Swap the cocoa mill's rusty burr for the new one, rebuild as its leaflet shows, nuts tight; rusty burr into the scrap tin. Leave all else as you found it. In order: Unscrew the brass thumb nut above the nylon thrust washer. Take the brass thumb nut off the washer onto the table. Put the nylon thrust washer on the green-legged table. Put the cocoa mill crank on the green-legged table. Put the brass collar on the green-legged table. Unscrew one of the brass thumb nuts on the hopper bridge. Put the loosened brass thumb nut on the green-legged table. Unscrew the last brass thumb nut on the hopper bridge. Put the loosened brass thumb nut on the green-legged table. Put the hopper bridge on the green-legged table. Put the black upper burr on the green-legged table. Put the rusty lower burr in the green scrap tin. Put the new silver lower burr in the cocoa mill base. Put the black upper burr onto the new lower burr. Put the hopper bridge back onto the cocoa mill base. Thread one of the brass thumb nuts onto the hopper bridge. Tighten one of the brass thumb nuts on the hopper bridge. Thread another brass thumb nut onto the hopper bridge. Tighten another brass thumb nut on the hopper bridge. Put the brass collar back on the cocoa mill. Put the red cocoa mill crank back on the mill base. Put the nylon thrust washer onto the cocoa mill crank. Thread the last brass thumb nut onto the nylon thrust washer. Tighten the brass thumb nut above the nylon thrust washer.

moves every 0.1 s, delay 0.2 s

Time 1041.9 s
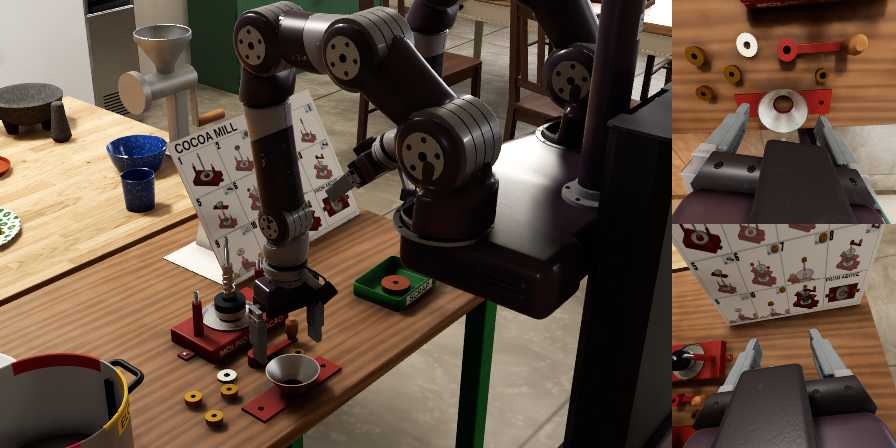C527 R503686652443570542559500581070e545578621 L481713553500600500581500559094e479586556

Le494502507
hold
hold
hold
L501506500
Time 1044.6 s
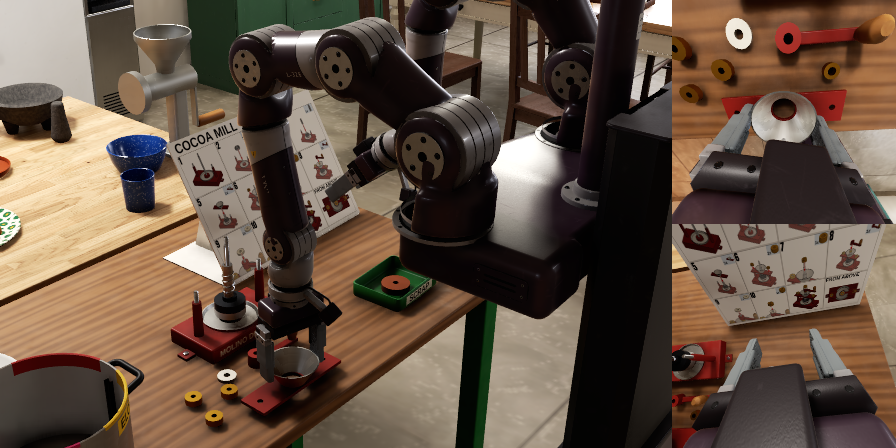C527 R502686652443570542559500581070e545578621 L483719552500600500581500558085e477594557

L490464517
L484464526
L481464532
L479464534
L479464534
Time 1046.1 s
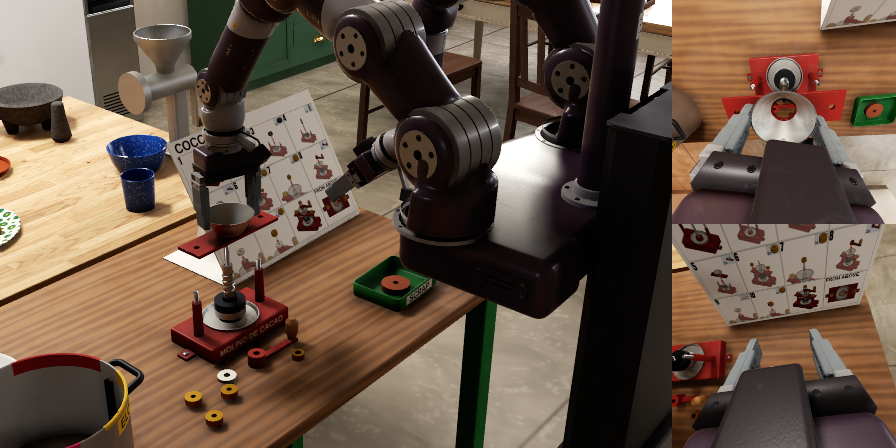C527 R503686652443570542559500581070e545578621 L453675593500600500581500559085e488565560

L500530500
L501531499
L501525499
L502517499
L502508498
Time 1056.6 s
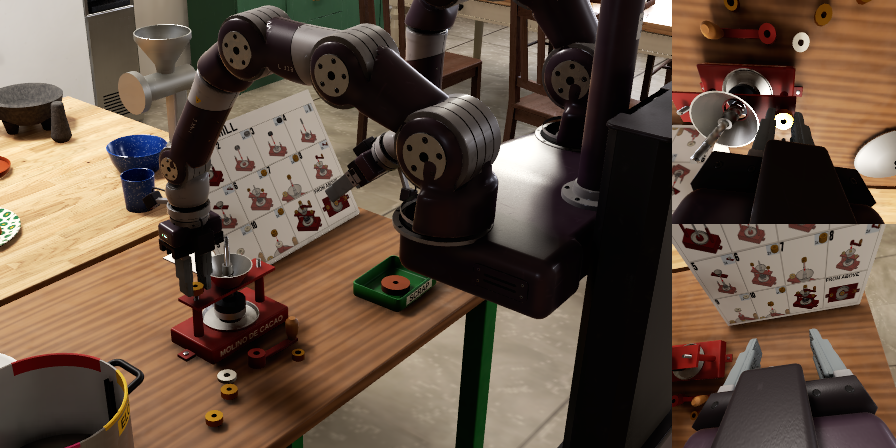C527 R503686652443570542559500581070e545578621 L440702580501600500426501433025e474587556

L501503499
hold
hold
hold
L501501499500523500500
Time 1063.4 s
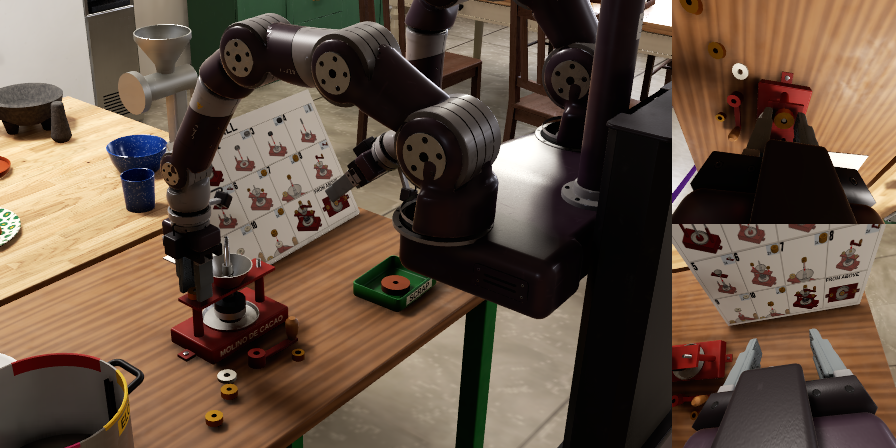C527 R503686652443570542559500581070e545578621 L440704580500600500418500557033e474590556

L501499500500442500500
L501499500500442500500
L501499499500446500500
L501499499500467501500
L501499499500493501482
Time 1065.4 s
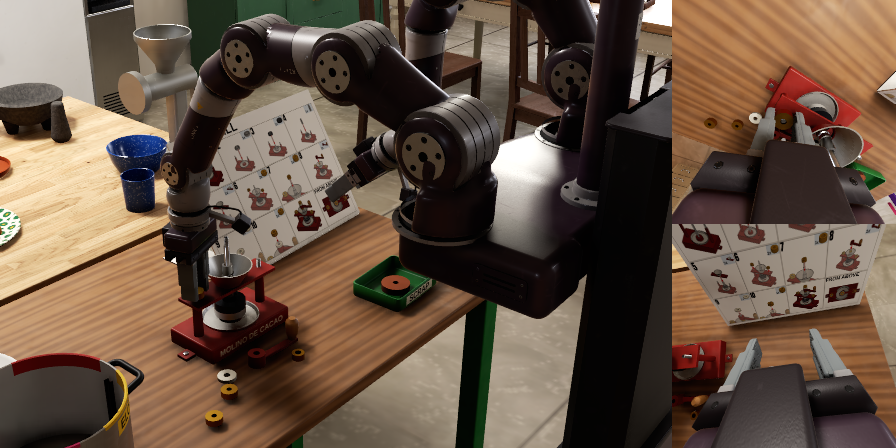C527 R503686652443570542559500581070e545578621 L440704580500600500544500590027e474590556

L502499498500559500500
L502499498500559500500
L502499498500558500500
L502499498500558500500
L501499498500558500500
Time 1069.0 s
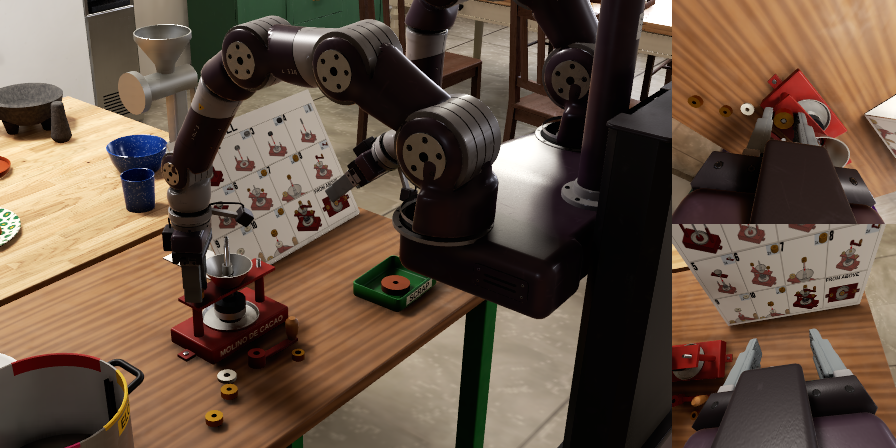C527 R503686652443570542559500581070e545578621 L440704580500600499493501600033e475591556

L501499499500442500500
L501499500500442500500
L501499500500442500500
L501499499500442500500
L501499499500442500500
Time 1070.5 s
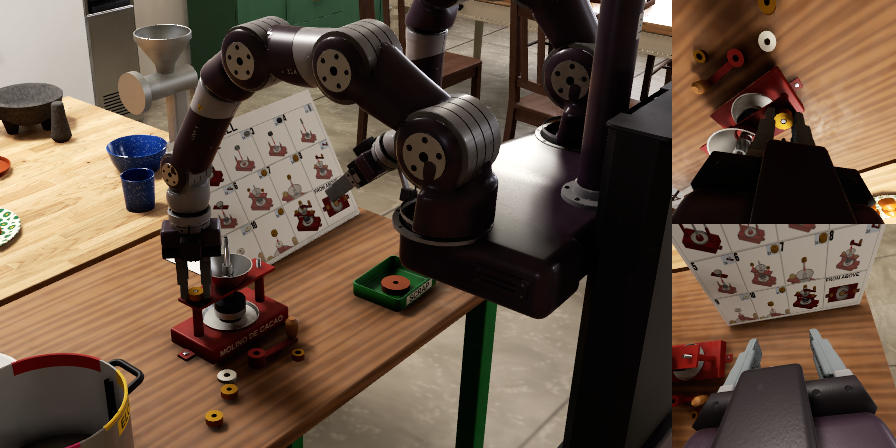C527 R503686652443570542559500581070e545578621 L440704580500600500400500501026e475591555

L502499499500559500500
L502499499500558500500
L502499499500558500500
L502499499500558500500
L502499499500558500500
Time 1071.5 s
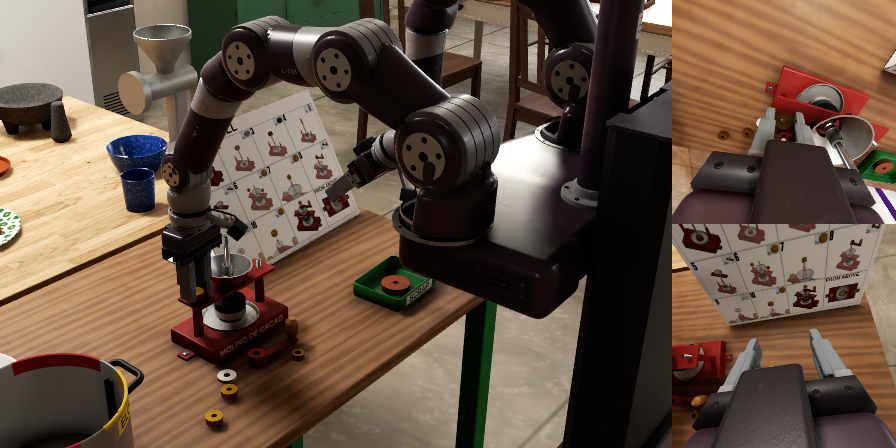C527 R503686652443570542559500581070e545578621 L440704580500600500563500578026e475591556

L502499499499558500500
L502499499499558500500
L502499499500558500500
L501499499500558500500
L501499499500558500500
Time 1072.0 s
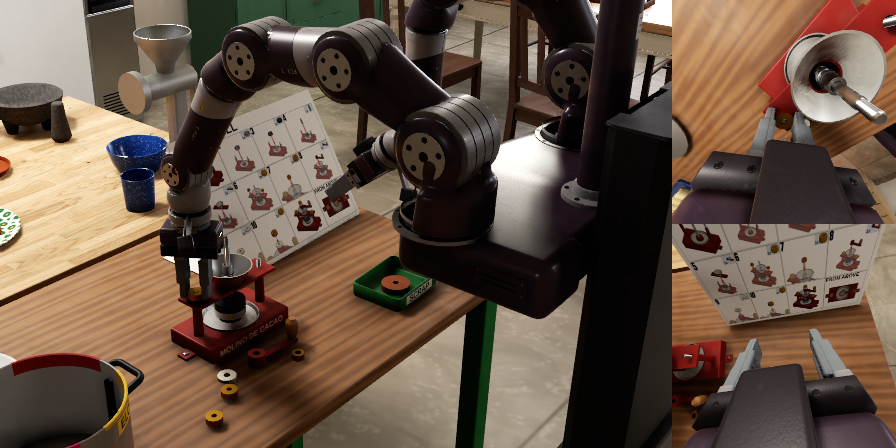C527 R503686652443570542559500581070e545578621 L440704580500600500597500477026e475591556

L501499499500558500500
L501499499500558500500
L501499499500559500500
L501499499500559500500
L501499499500554500500
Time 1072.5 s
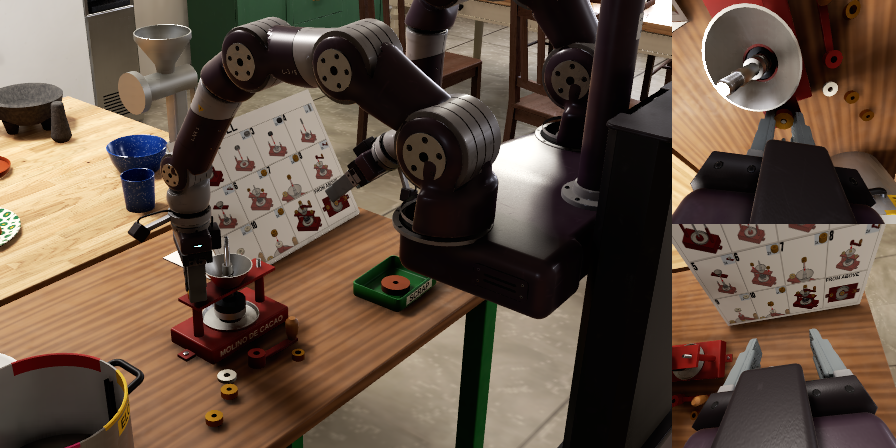C527 R503686652443570542559500581070e545578621 L440704580500600500522500402026e475591555

L501499499500533500500
L501499499500511500500
Le496496502
hold
hold
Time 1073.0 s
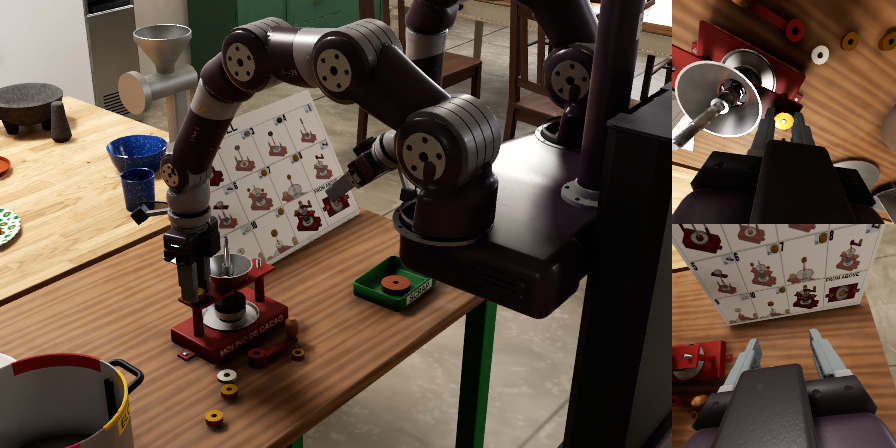C527 R503686652443570542559500581070e545578621 L440704580501600500460500408026e475591555

L501499499500477500510
L501499499500453500506
L501499499500446500500
L501499500500446501500
L501499500500446501500
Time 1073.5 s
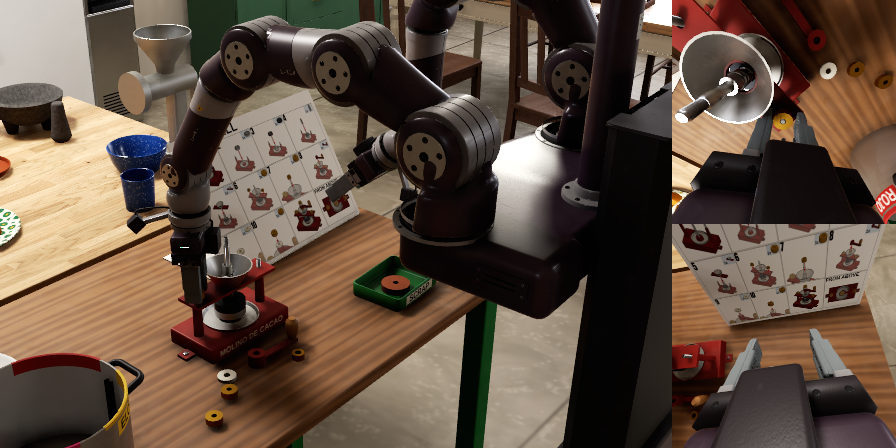C527 R503686652443570542559500581070e545578621 L440704580501600500504500400032e474591556

L501499500500446500500
L501499499500445500500
L501499499500445500500
L501499500500446500500
L501499500500446500500
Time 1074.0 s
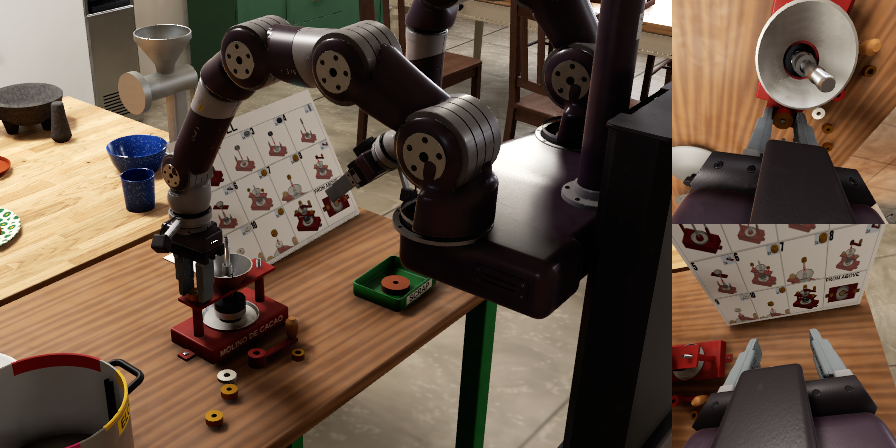C527 R503686652443570542559500581070e545578621 L440704580500600500589500454032e474590556

L501499499500446500500
L501498499500446500500
L501499499500446500500
L501499500500446500500
L501499500500446500500
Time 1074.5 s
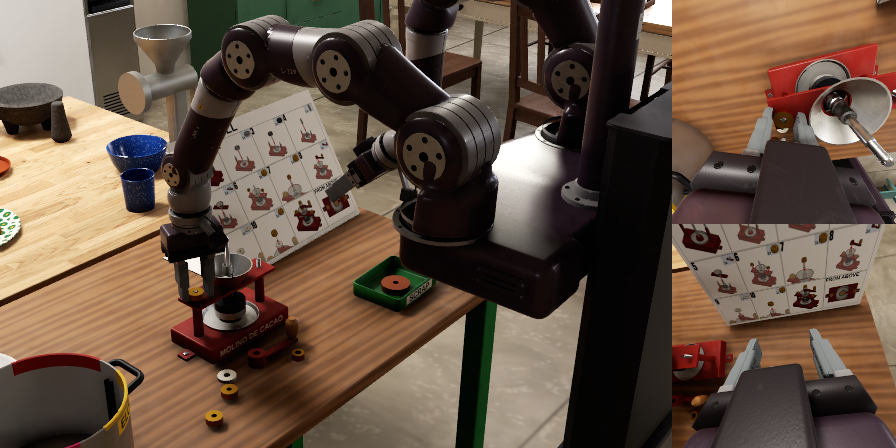C527 R503686652443570542559500581070e545578621 L440704580500600500584500554032e475590556

L501499499501446500500
Re501501500 L501499499501446500500e497499501
L501499499500449500500
L501499499500469500500
L501499500500493500483
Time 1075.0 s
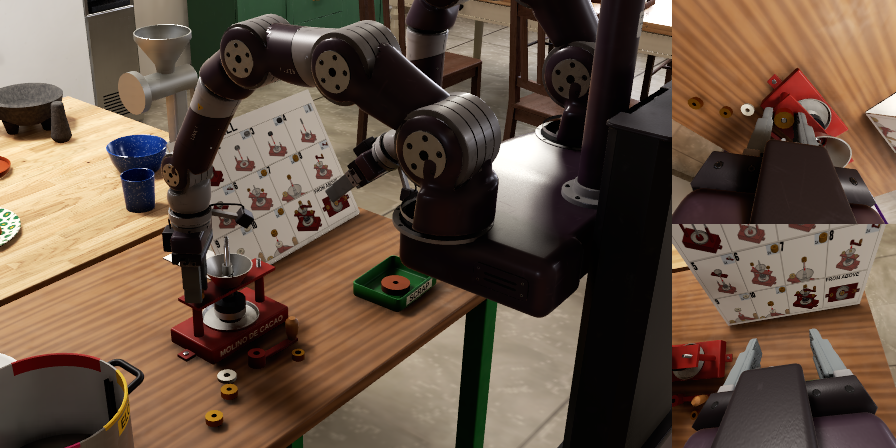C527 R503686652442570542559500581070e545578620 L440704580500600500496500600032e474590556

L500499500500516500500
L500499500500533500500
L501499499500540500500
L501499499500541500500
L501499499500541500500
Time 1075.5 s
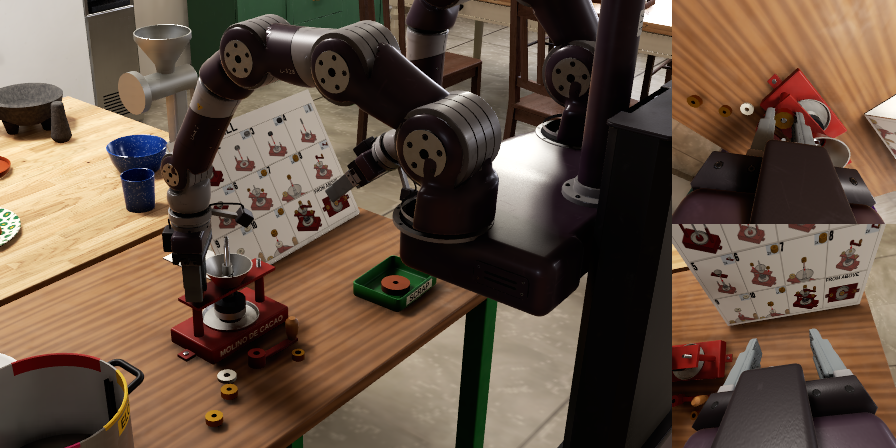C527 R503686652443570542559500581070e545578620 L440704580500600500512500599027e474590556

L501499499500541500500
L501499499500541500500
L501499499500541500500
L501499499500541500500
L501499500500540500500
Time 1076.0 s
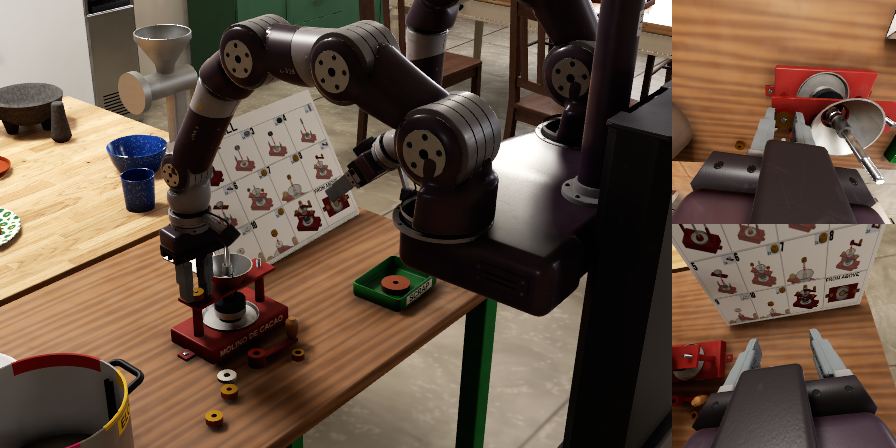C527 R503686652443570542559500581070e545578620 L440704580500600500579500561027e474590556

L501499500500540500500
L501499500501541500500
L501499500501541500500
L502499499500539500500
L502499499500529501500
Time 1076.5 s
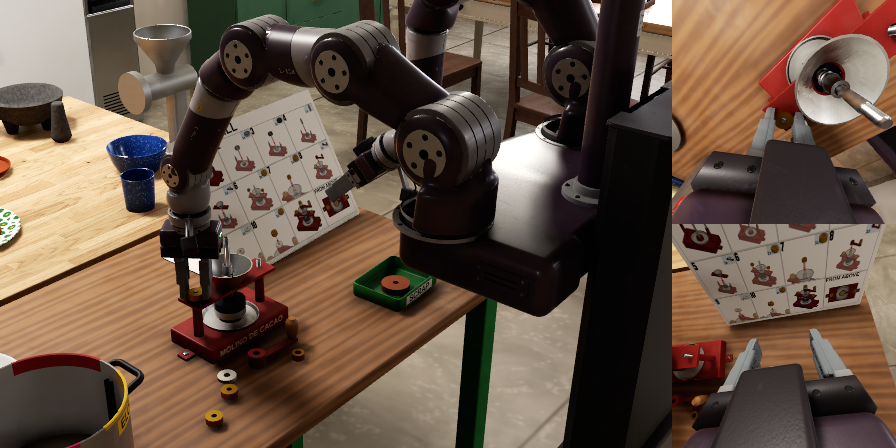C527 R503686652443570542559500581070e545578620 L440704580500600500599500487026e474590556

L502499499500519501500
L502499499500515500500
L501499499500496500500
hold
hold
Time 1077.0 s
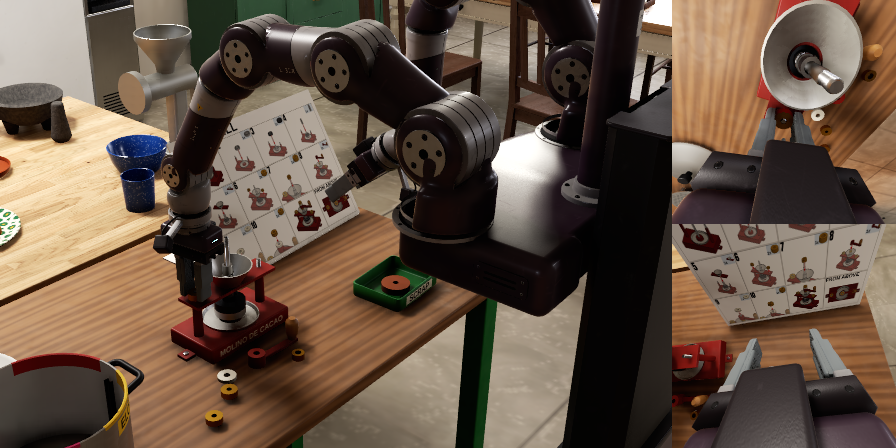C527 R503686652443570542559500581070e545578620 L440704580500600501586500449025e474590556

hold
hold
L501499500500499500510
L501499500500499500509
hold
L501499499
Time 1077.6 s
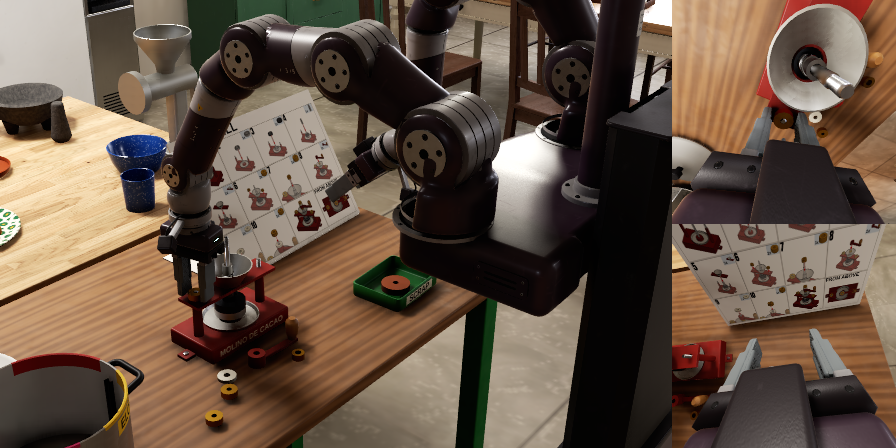C527 R503686652443570542559500581070e545578620 L440704580500600500590500455035e474590556

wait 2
L501489499500499500500
L502481497500498500500
L503484490500493500500
L506494480500485500500
L508507468500476500500
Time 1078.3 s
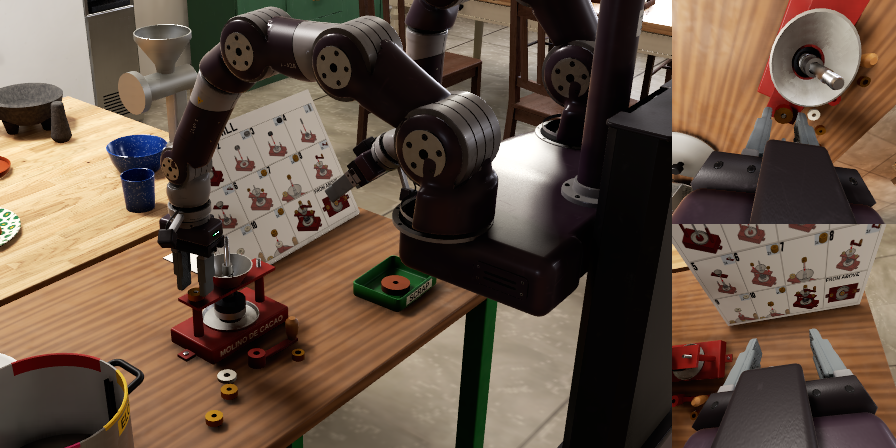C527 R502686652443570542559500581070e545578620 L440700579500600500590500457034e475586555

L510518459500469500508
L511521455500466500500
L512521454500465500500
L512521454500465500500
L513522454499465500500
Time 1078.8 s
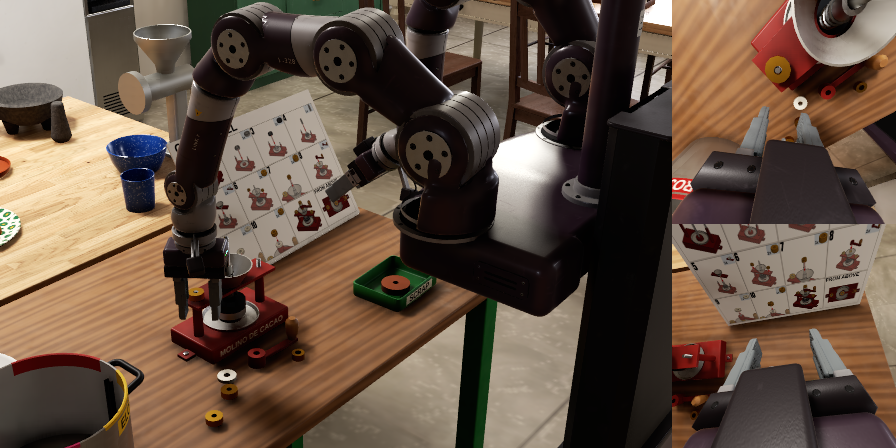C527 R503686652443570542559500581070e545578620 L445705562499600501600501504042e472585547

L513522454499465500500
L511520456500467500500
L509516465500474500500
L507511476500482500500
L504505487499490500500
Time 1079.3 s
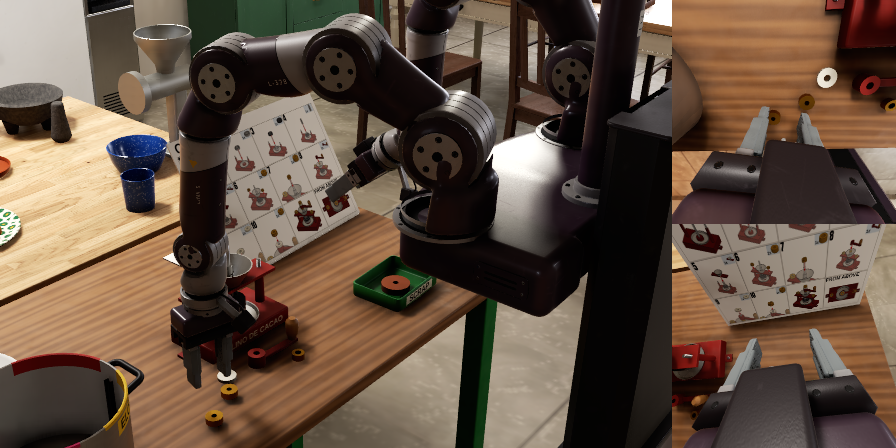C527 R503686652443570542559500581070e545578620 L452718537500600500575500566042e466592533

hold
hold
hold
hold
L501507500
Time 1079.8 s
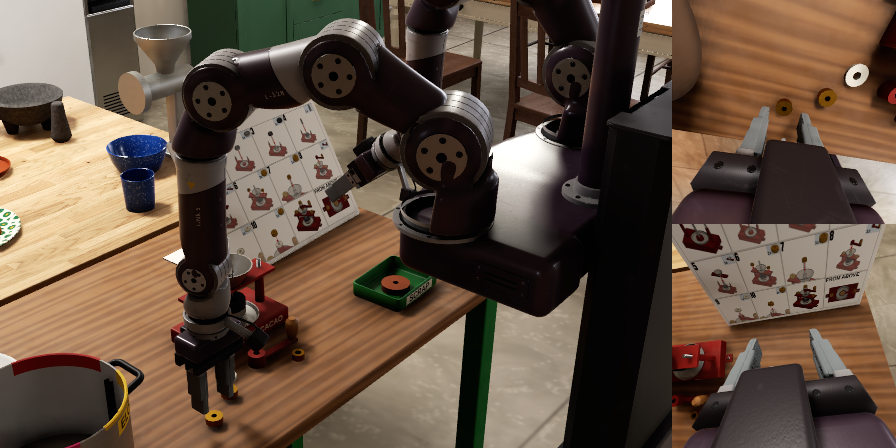C527 R503686652443570542559500581070e545578620 L453721530500600500562500578042e465594528

L501516501
L501519501
L500517500
L501509500
hold
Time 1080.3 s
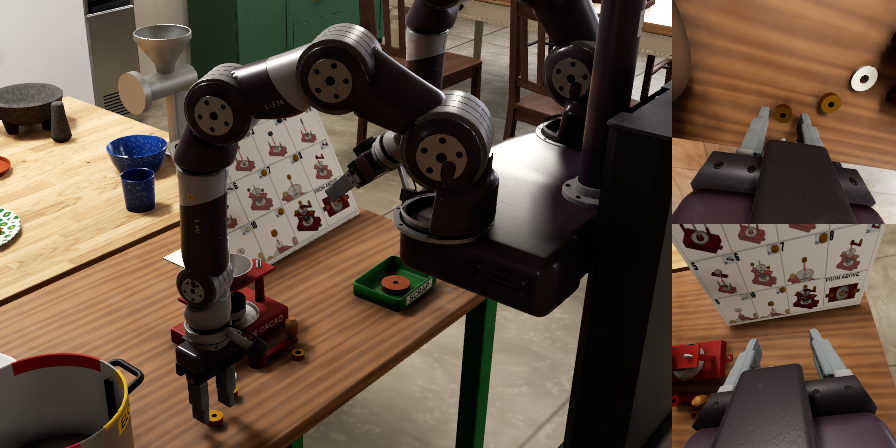C527 R503686651443570542559500581070e545578620 L453727530500600499563500578042e465601528

hold
L501499499500500501473
hold
hold
hold
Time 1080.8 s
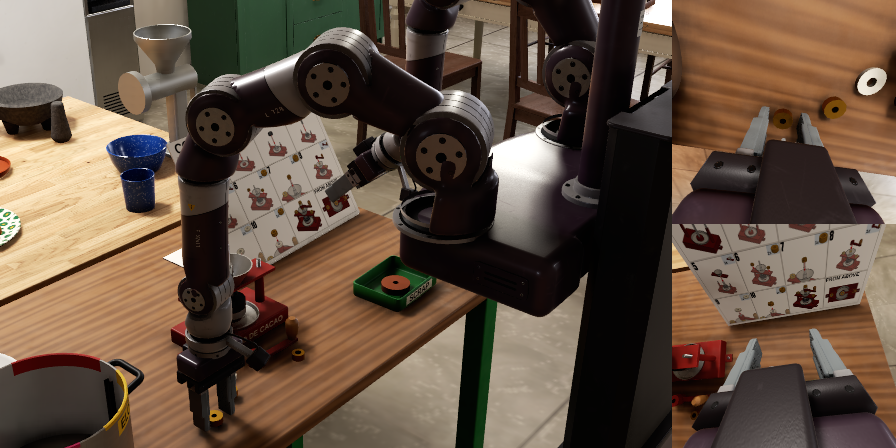C527 R503686652443570542559500581070e545578620 L454730530499600499563501578036e466603528

hold
hold
L503492504500496500500
L505485510500491500500
L511482523500479500500
L518482535500467500500
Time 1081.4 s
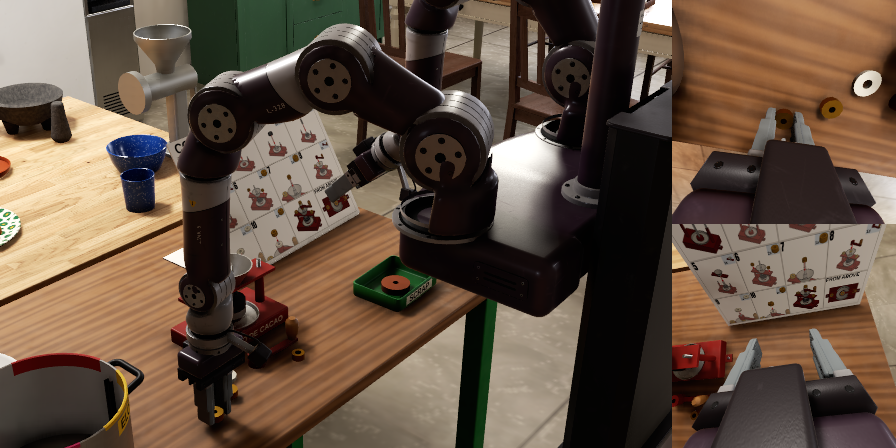C527 R502686651443570542559500581070e545578620 L454728532499600499559501581025e466602529

L521480543500461500500
L522479546501458500500
L524479546501457499500
L523479546501457499500
L522478546501457499500
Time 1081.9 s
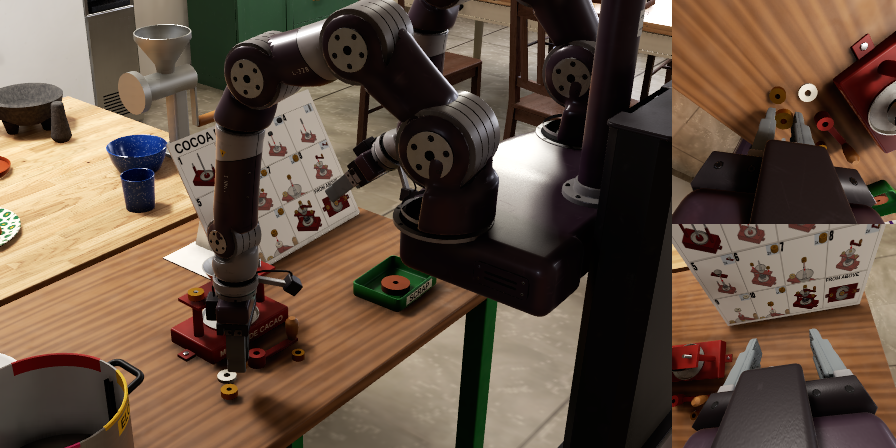C527 R503686652443570542559500581070e545578620 L462717553499600499496501600025e477593543

L522478546501456499500
L522479546501456500500
L521478547501456500500
L520479546501457499500
L515481545501457499500
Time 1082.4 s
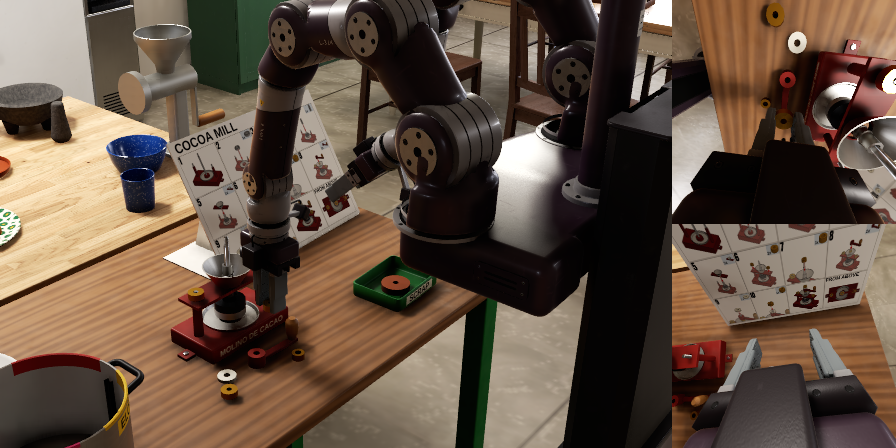C527 R503686652443570542559500581070e545578620 L473706578499600498423501564025e490584559

L499486543501457500500
L484491538501458500500
L475495531501463500500
L474498525501470500500
L479499517501478500500
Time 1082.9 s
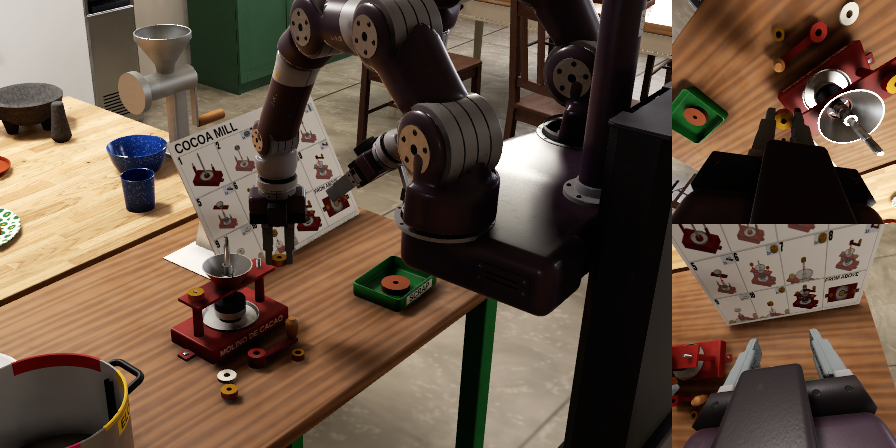C527 R503686652443570542559500581070e545578620 L473698602501600499401501488025e497583568

L486499511501485501500
L494499505500492501500
L499499501
hold
hold
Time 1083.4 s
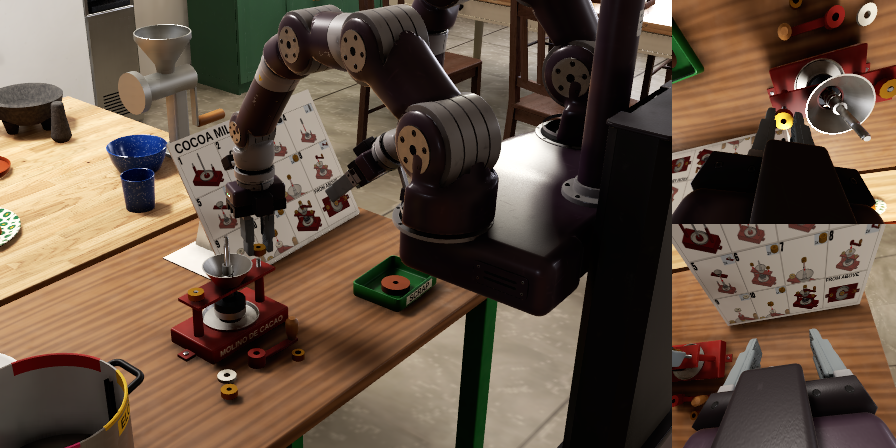C527 R503686652443570542559500581070e545578620 L464698609501600499409501458025e493590570

hold
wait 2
L500500499
L500502499
L500503499
L500504499
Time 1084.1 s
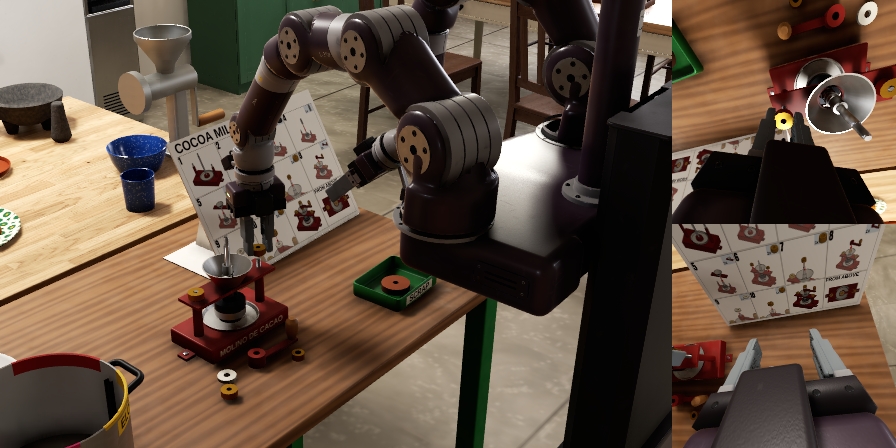C527 R503686652443570542559500581070e545578620 L464699609501600499409500458025e493590570

L500504499
L500504499501500500500
L501504499
L501504499
L500504499
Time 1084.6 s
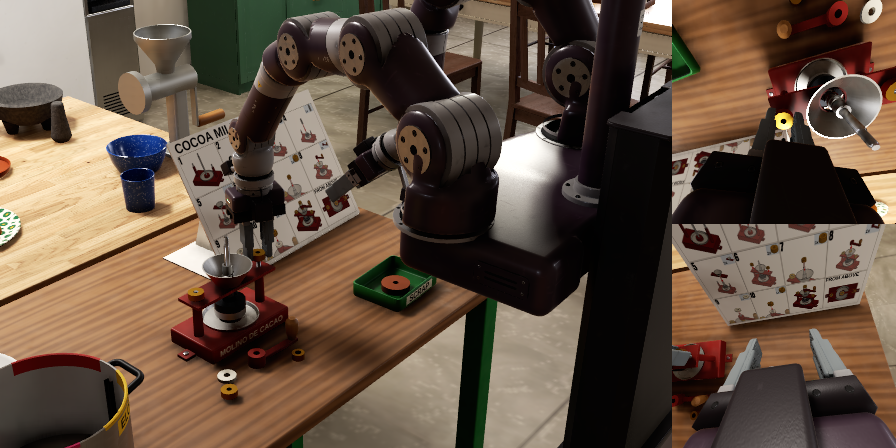C527 R503686652443570542559500581070e545578620 L464701609501600500409501458025e492593571

L500504499
L501503499
hold
hold
hold
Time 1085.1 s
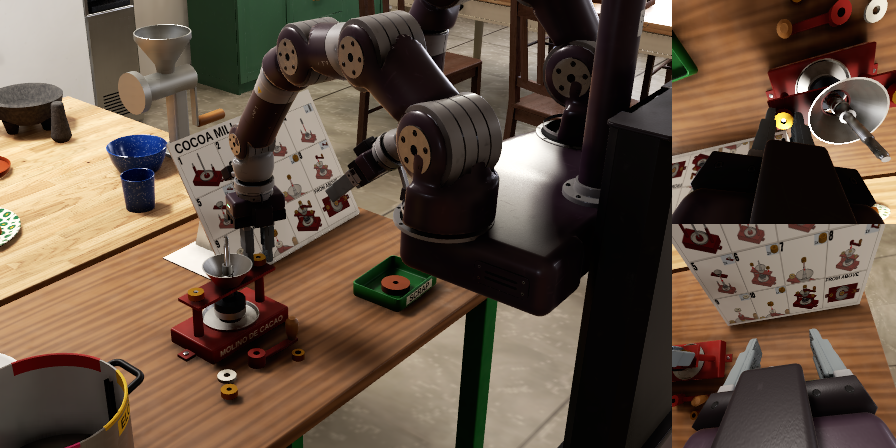C527 R503686652443570542559500581070e545578620 L464703609501600500409501458025e492595571

L500500500500523501500
L501501500500547501500
L501501500500554500500
L501501500500554500500
L502501499500555500500
L502501499500555500500
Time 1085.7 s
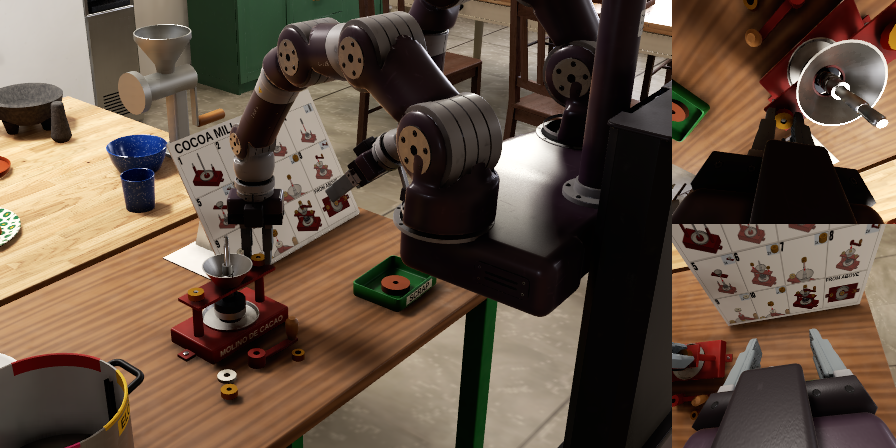C527 R503686652443570542559500581070e545578620 L464704609501600499401501512025e492595571

L502501499500555500500
L502501499500555500500
L502501498500555500500
L503501498500555500500
L503501498500555500500
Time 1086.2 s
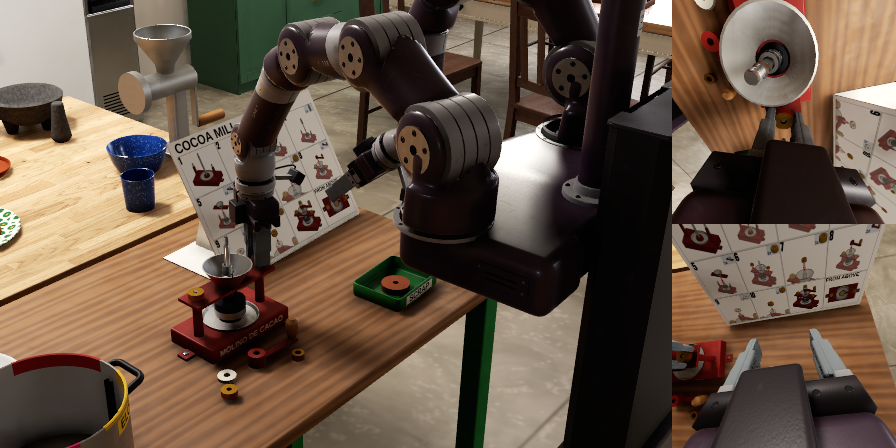C527 R503686652443570542559500581070e545578620 L464704609500600499460501592025e492595571

L502501497500555500500
L502501497500555500500
L502501497500555500500
L502501497499555500500
L502501497499555500500
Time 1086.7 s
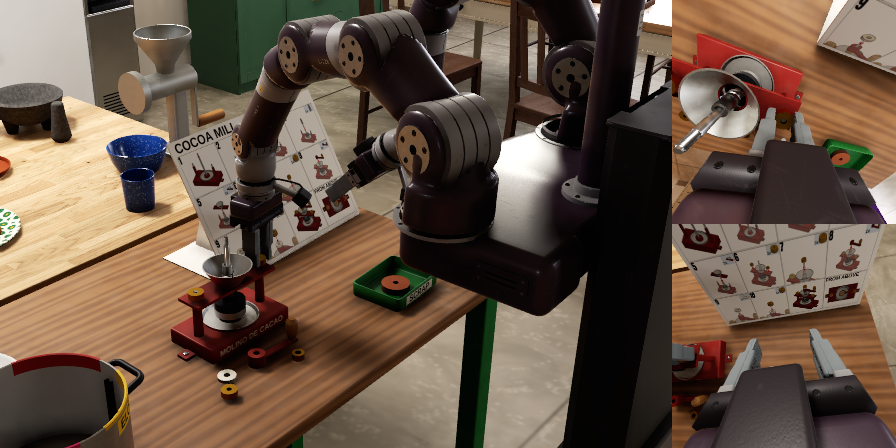C527 R503686652443570542559500581070e545578620 L464704609499600500560500580025e492594571

L501501496499555500500
L501501496499555500500
L501501496499555501500
L500501497500555501500
L500501497500555500500
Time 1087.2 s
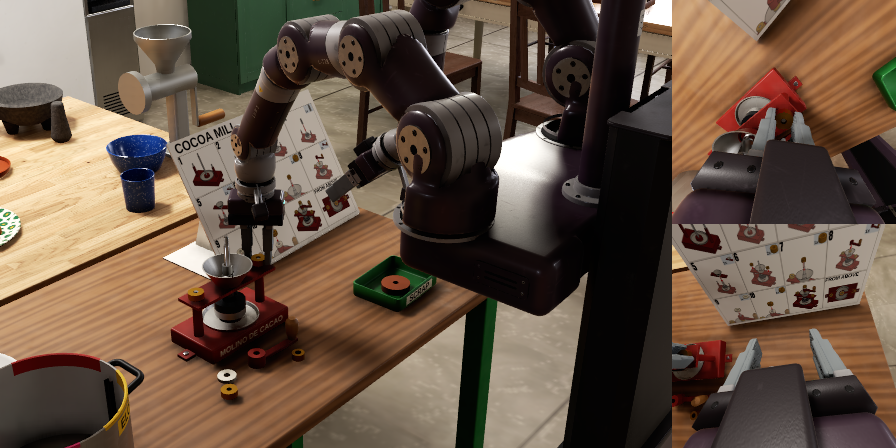C527 R503686652443570542559500581070e545578620 L464704609500600501599500488025e492594571

L500501497500555501500
L499501497500555501500
L499501497500555501500
L499501498500554501500
L499501498500554501500
